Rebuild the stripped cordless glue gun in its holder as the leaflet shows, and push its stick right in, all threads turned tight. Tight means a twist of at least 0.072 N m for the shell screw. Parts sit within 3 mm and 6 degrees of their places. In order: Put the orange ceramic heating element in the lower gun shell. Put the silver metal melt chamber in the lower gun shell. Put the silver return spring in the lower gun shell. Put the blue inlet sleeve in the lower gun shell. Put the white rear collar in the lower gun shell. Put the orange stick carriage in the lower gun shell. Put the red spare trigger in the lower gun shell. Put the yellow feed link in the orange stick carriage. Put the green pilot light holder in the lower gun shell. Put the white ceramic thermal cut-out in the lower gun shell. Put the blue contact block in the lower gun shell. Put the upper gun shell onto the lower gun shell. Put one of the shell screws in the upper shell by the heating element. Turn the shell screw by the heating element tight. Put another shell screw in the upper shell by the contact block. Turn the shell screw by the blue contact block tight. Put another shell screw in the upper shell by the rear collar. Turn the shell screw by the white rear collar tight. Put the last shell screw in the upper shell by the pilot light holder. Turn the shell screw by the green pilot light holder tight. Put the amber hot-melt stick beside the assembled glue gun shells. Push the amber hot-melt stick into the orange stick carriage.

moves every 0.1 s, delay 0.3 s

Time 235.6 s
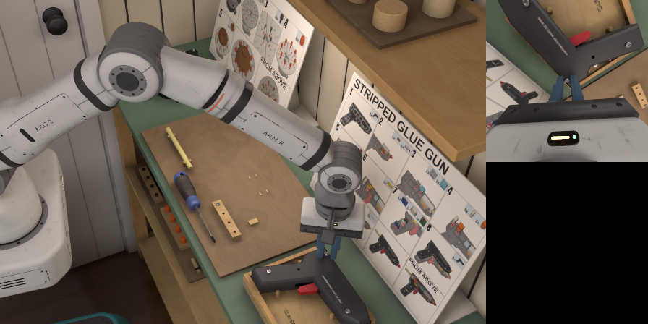C544 R541744437500600500400500493014e459641447

R500500500500440500500
R500500500500444500500
R500500500500464500500
R500499500500485500500
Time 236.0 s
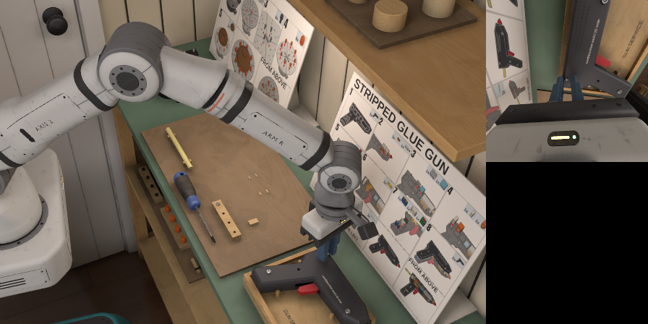C544 R540744437500600500438499421014e459641447

hold
hold
hold
hold
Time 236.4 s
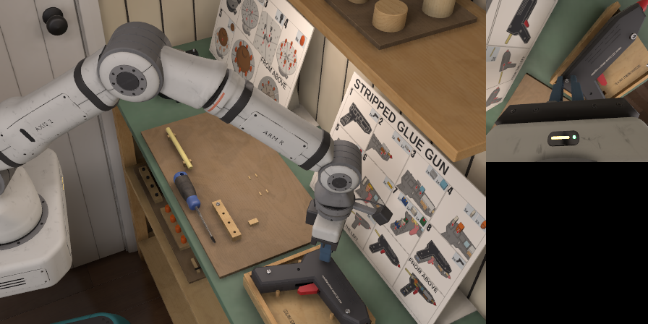C544 R541744437500600500466499406014e459641447

R500500500501500500486
hold
R500500500500500500500
R499500500
R499500500500504500500
R499500500500523500500
